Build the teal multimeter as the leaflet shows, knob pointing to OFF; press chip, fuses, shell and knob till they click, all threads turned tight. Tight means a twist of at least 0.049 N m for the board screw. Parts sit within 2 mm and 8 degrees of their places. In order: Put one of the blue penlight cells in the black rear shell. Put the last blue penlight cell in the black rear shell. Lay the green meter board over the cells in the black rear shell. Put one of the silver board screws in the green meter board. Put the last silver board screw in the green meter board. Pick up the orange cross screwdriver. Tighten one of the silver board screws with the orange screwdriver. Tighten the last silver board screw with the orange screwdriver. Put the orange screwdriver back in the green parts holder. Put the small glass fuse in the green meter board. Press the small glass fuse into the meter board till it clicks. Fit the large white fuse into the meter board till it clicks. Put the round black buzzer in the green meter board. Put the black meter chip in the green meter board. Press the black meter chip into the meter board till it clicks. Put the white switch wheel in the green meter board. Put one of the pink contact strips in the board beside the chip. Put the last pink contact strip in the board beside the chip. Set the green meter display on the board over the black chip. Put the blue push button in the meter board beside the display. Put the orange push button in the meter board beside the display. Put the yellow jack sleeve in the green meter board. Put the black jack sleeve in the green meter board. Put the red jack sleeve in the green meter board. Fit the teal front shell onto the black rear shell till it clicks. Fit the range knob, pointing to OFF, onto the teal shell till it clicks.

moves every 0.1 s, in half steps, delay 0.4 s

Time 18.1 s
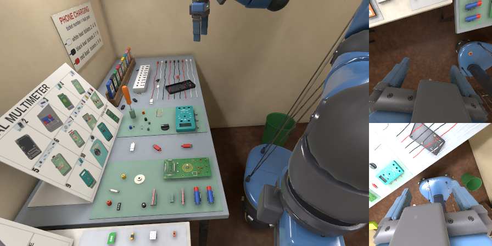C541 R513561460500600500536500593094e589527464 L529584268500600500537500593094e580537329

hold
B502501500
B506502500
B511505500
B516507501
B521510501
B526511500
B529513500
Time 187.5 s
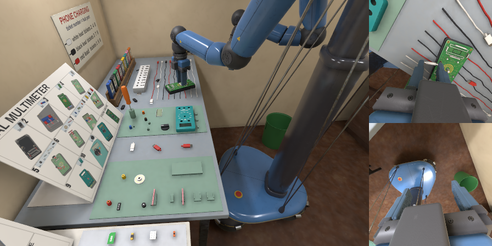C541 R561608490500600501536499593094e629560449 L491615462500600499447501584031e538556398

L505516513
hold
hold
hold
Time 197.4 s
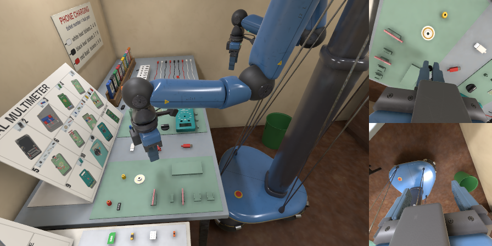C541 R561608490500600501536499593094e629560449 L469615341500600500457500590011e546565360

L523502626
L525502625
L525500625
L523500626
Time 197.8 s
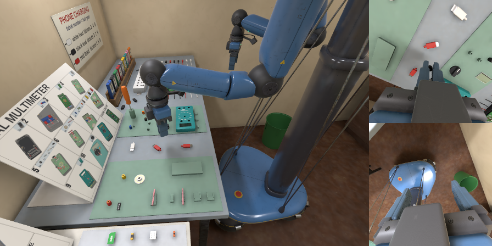C541 R561608490500600501536499593094e629560449 L475615371500600499457501590011e554566365

L523500626
L523500626
L525500625
L525500625
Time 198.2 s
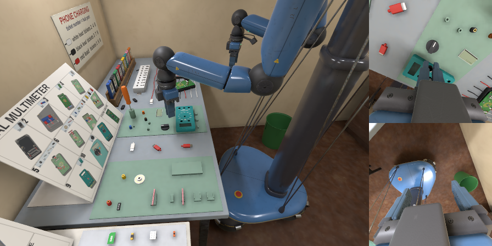C541 R561608490500600501536499593094e629560449 L480615398500600499457501590011e553565369

L523500626
L523500626
L523500626
L523500619
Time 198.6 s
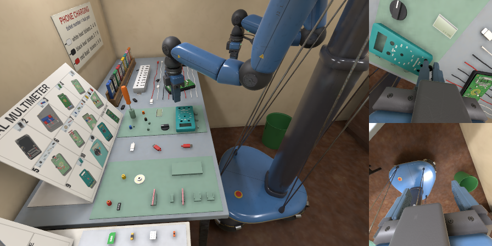C541 R561608490500600501536499593094e629560449 L484615422500600499457501590011e548564375

L519510603
L516522581
L510526554
L507524532
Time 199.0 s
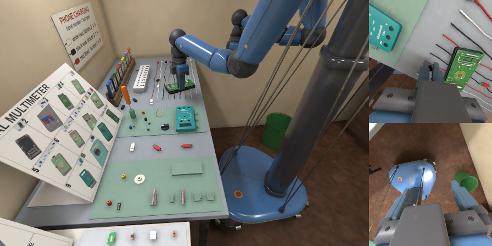C541 R561608490500600501536499593094e629560449 L489616449500600500457501590011e541560389

L503514514
L501504504
hold
L500500500
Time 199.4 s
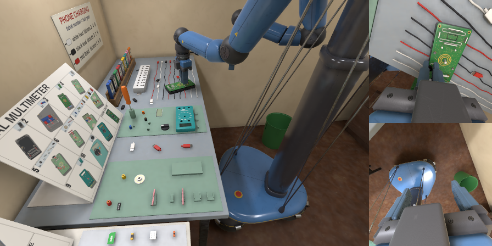C541 R561608490500600501536499593094e629560449 L493620467500600500457501590011e537554401

hold
hold
L500502500
L500504500
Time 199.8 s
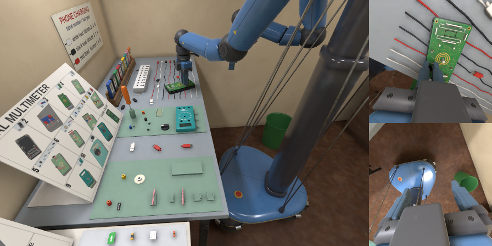C541 R561608490500600501536499593094e629560448 L493621469500600500457500590011e537554403

L500506500
L500508500
L502510499
L502508499
L500506500
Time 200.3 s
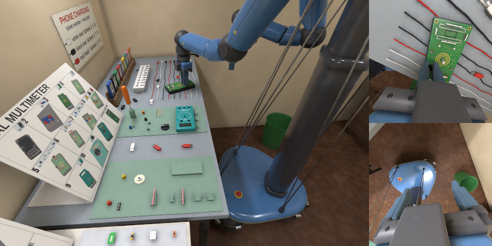C541 R561608490500600501536500593094e629560449 L493622469500600500457500590011e537554403

hold
hold
hold
hold
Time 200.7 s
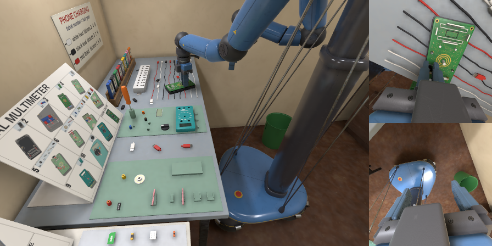C541 R561608490500600501536500593094e629560449 L493624469501600500457500590011e537553403

hold
L501500497
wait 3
L500500500500500500504
hold
hold
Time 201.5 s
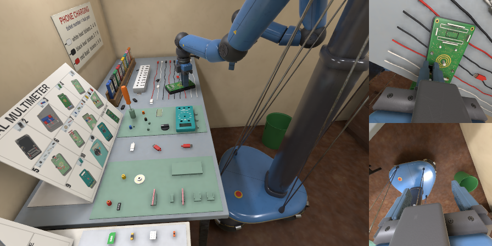C541 R561608490500600501536500593094e629560449 L493624469500600500457500590011e537554403

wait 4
L500500500
hold
hold
L499488496
L496474489500502500515
L491466469
L486464448500502500500
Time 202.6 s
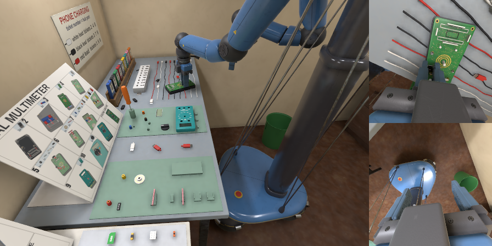C541 R561608490500600501536500593094e629560449 L493625469500600500457500590015e537554403

L479476421498506501500
L471490398498508501500
L466498385500508500500
L465500381500506500500
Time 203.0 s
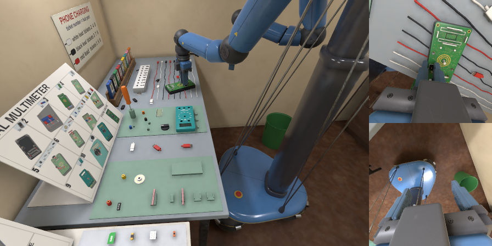C541 R561608490500600500536500593094e629560449 L492620466500600500458500591015e538555400

L466502378498508501500
L465502377498508501500
L465502377497508499500
L465500377497508499500
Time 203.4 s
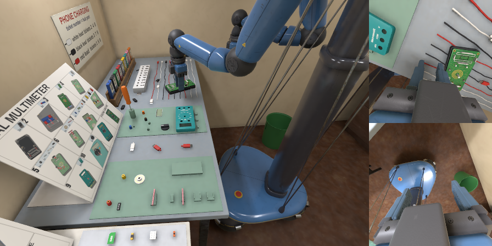C541 R561608490500600500536500593094e629560448 L486616445500600501462499593030e541561387

L463500377498508501500
L463502377498508501500
L465502377498508501500
L463500377498508501500
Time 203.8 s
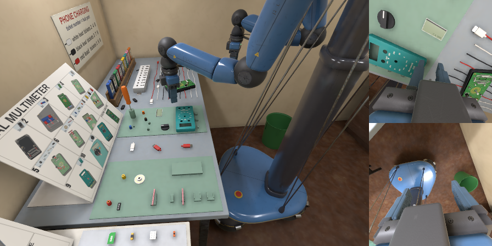C541 R561608490500600500536500593094e629560448 L479616418500600501468500595030e546564375

L463500377498508501500
L463500377498508501500
L463500377498508501500
L463500377498508501500
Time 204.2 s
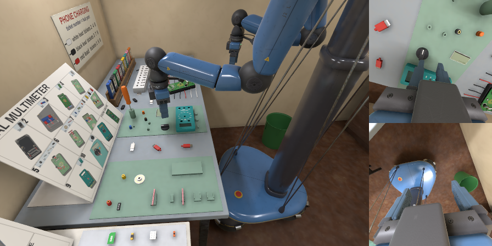C541 R561608490500600500536500593094e629560448 L471616391500600501474499596030e547565369

L463500377498508501500
L463500377498508501500
L463500375498508501500
L463500375497508499500
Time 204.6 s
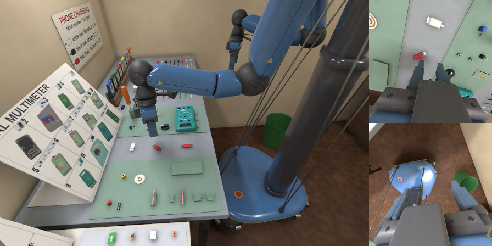C541 R561608490500600500536500593094e629560448 L463616364500600501480499598030e543564364

L463502377498508501500
L465506383500508500500
L470522400500506500500
L476536419498504501500
